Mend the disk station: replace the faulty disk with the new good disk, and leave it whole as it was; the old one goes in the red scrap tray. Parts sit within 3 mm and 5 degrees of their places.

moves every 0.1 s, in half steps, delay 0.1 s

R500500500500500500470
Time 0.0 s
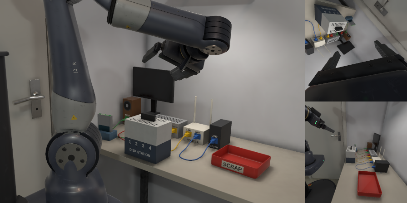C513 R504523460456542580413458474110e449472406

R499504506500500493500
R494510513502498482500
R489518524504496469500
R486526533505492456500
R484532534504488445500
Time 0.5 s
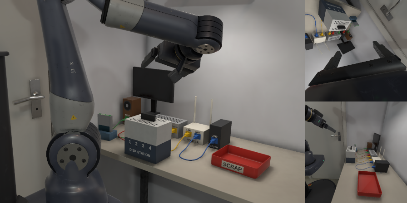C513 R502527465463549579407478470092e444473405

R486534533504486440500
R488536529501484440500
R489538524498482439500
R492536520495478438500
R494536516494476439500
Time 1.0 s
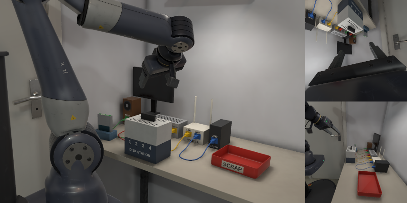C513 R498536472481563575414526456080e435474400

R497534514491474443500
R496534512490472444500
R499532513488468446500
R500528512486466447500
R502526513484466451500
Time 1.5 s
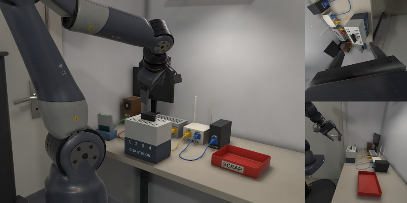C513 R497545477501576564458559431080e432476391

R501526516483464452500
R500526519481460453500
R501522523480458455500
R500520529480458458500
R499520534478458459500
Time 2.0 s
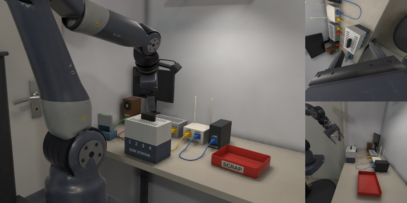C513 R497552483514584552513551415080e439475390

R498520540479456461500
R495520547479454461500
R489522553479454464500
R486522559478454467500
R485522558480458470500
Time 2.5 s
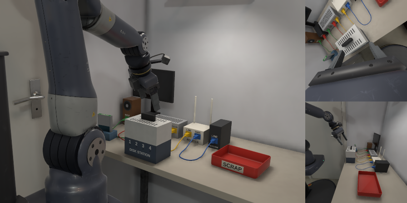C513 R495557495524587543557524422080e448473397

R483520554482464473500
R484516542487474480500
R488514529490482488500
R494508516496490493500
R499502506499496498500
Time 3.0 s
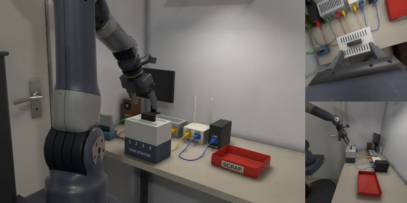C513 R491562507530588538579500438080e454472411

hold
hold
hold
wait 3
R502498496
hold
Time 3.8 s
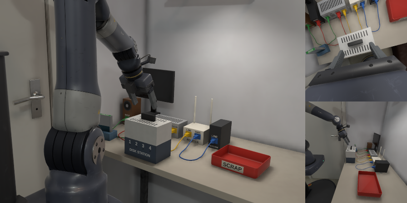C513 R491562507530588538579500439080e454472412

hold
R501502502500500500494
R505518511
R510534519
R515546523502498499500
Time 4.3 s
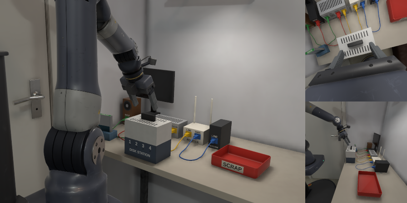C513 R492565508530588538579500439080e454472413

R517548522
R514538517
R509526511
R505512504
hold
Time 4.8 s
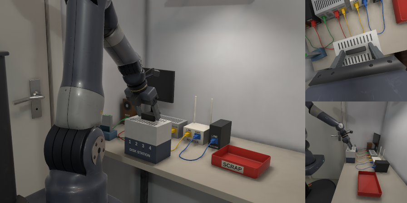C513 R495575513530587539580500439074e458474425

hold
R499498498500500500460
R499498498500500500460
R502498499500500500460
R502500499500500500460
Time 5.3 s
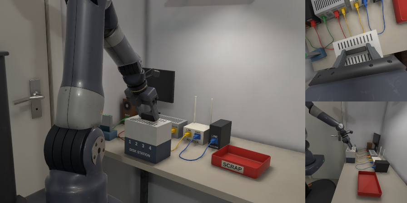C513 R495575514530587539580500440059e458474425

R503500498500500500490
R503500498500500500490
R503498498500500500490
R503488498
R503476498
R502466496
R501472497
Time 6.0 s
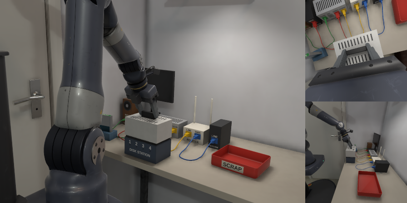C513 R495572513529587539580500440059e457474423

hold
R500494500
hold
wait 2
R502478499
R502456499
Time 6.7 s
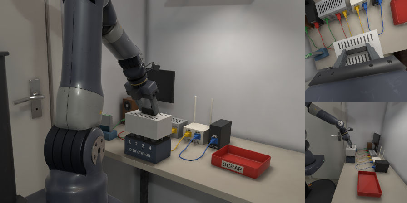C513 R495568514530587539580500440059e457473421

R501438497
R502434496
R515434486
R531446475
R552460459
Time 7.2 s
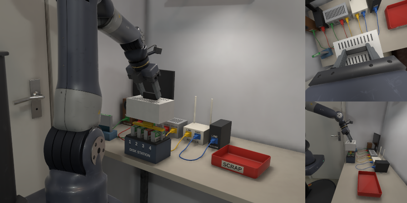C513 R499552511529587539580500440059e454472412

R568476443
R575494436
R577512435
R571532441500500500500
R566548444
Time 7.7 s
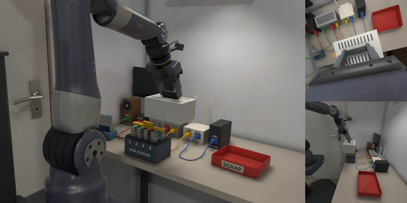C513 R518552495529587539580500440059e453472407

R557564453
R549578461
R536586471
R526590478
R518592483502498499500
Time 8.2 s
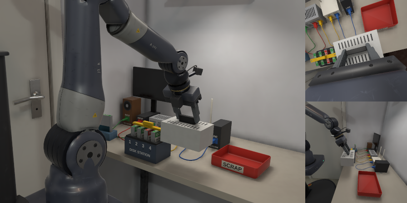C513 R529571486529587539580500440059e459473413

R510590489
R504574495500500500500
R502558496
R501538497
R499524498
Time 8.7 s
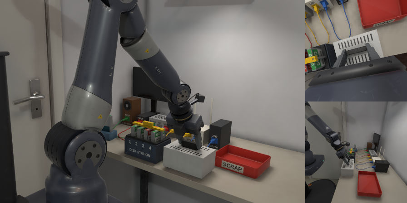C513 R531592484529587540580500440059e472476423

hold
R497504499
hold
hold
R500498500500500500500
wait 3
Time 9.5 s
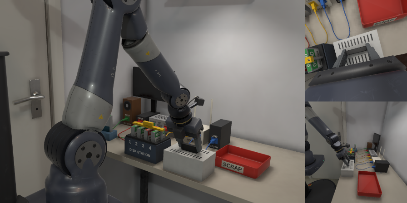C513 R532593484530587540580500440059e473477425

hold
R502500499500500500516
hold
R499500498
hold
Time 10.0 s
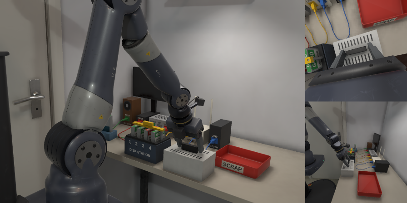C513 R532593484530587540580500440075e474477425

R498494497
R493482490
R485466484
R471450485
R456440495
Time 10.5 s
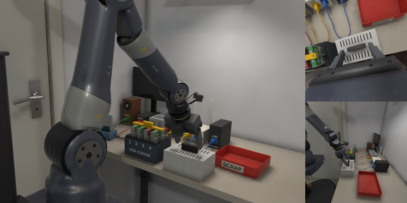C513 R528586481530587540580500440075e467474419

R439440516
R428446536498502501487
R423456551
R423462558
R424470562
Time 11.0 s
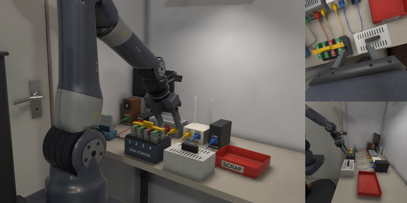C513 R511574490530587539580499440062e456472411

R426476563
R436484559
R445490555
R462498544501500502500
R479504526
